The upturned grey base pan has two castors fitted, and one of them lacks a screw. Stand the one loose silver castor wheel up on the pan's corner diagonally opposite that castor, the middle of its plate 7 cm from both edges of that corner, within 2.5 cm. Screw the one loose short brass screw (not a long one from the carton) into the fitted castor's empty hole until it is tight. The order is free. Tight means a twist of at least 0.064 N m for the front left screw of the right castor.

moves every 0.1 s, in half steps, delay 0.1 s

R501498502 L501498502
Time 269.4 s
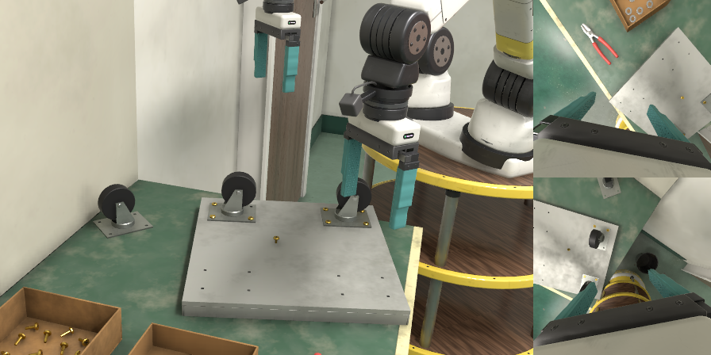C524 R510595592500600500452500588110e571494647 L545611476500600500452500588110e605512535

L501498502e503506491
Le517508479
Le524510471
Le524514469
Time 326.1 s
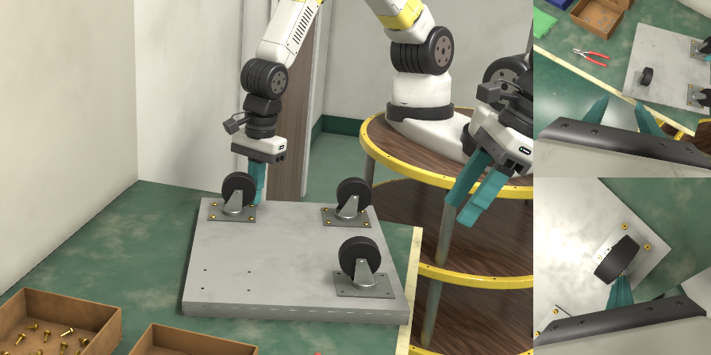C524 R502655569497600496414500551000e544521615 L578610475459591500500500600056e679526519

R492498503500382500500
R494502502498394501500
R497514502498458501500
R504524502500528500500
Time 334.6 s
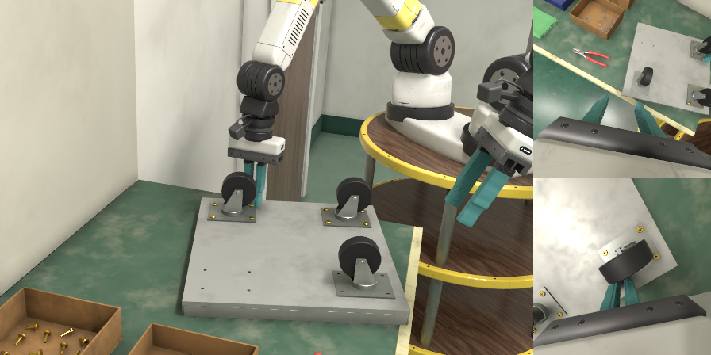C524 R502656569497600496416500554011e545521612 L578610475459591500500500600056e679527519

R504490499500564500500
R501488504500492500500
R497486507498422501500
R496488508498390501500
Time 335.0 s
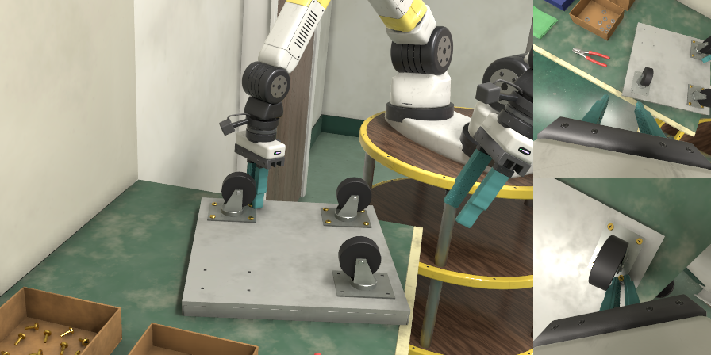C524 R502656569497600497427500568011e545521613 L578610475459591500500500600056e679526519

R493488507498382501500
R493488505498382501500
R492490503498394501500
R497504502500456500500
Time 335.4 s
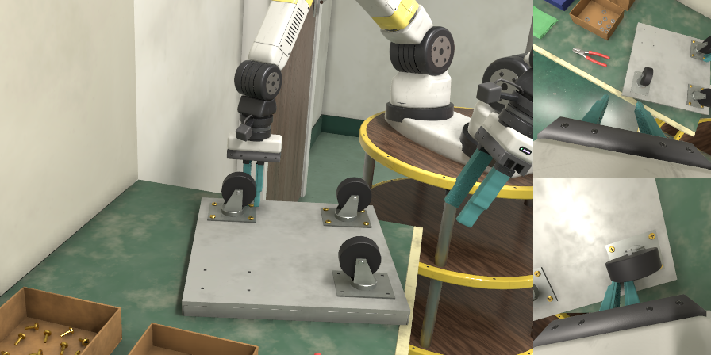C524 R501656570501600495401500488011e536524623 L578610475459591500500500600056e680526520

R502518503498526501500
R507520503498578501500
R509520503502608499500e537496441
R510518500502620499500
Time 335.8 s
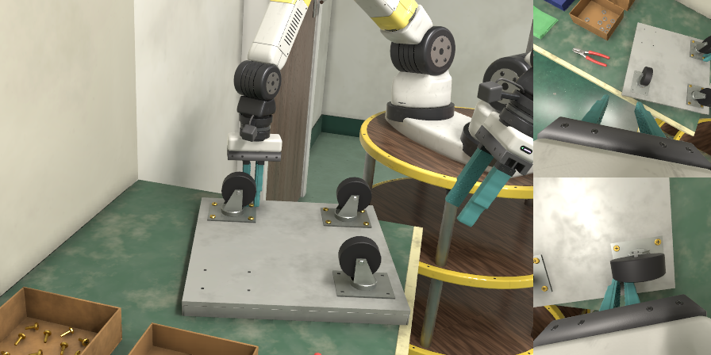C524 R501656570499600494401500513011e541523617 L578610475459591500500500600056e679527519

R509516499500618500500
R507504500498598501500
R506490501498564501510
R501486504499492498507
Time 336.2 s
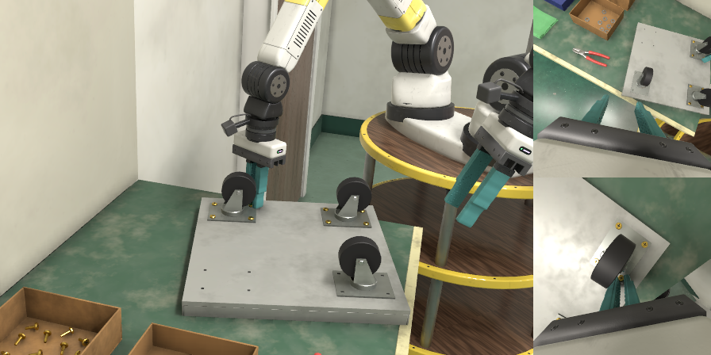C524 R502657569495600497436500577011e549521608 L578611475459591500500500600056e679527519

R497486507499430498500
R497486507498440501500
R501490504499476503500
R502500503500496500500
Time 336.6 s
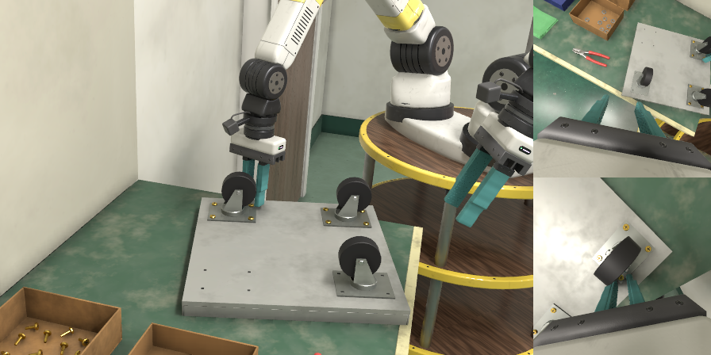C524 R502655569497600495416500554018e546520614 L578610475459591500500500600056e680526520

hold
hold
hold
R499500503500450500482
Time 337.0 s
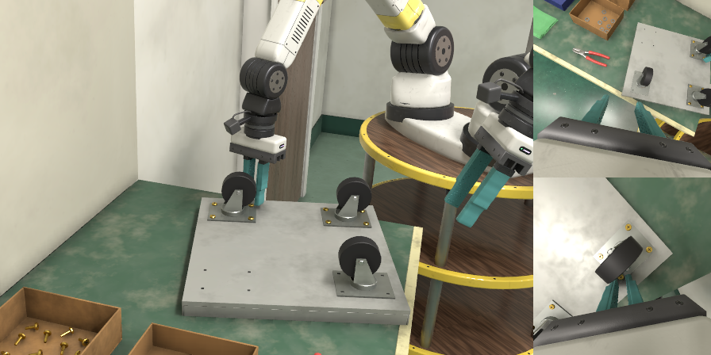C524 R502655569497600495416500554018e545520614 L578610475459591500500500600056e679526519

R495500503500400500500
R490500507500384500500
R492502503500396500500
R498514501498458501500
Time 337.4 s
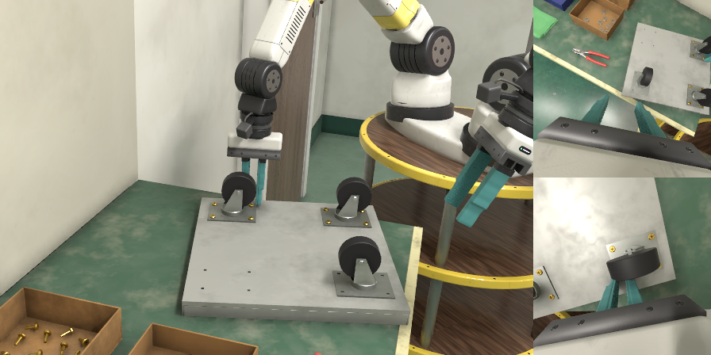C524 R501655570501600495401500488000e537524622 L578610475459591500500500600056e679526519

R504526502498528501500
R507528503500578500500
R508528502501608497500
R510528500501620497500
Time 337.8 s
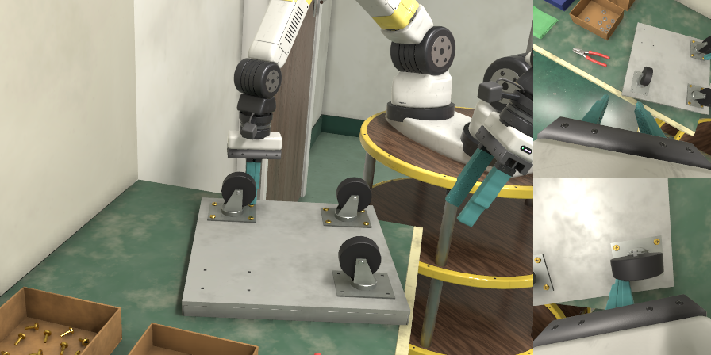C524 R501655570499600494401500513000e541522618 L578610475459591500500500600056e679527519

R509526499500618500500
R506512498500598500500
R504498499502564499500
R499498503502490499500
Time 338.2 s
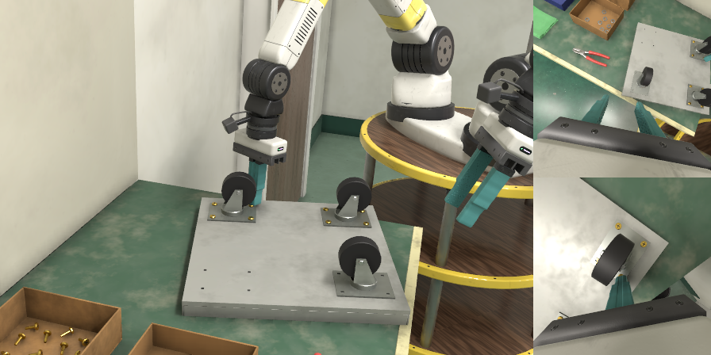C524 R503655569496600496433500574000e548520610 L578610475459591500500500600056e679527519

R497498507500422500500
R494498509498390501500
R493498507498384501500
R492496503500384500500e460518540
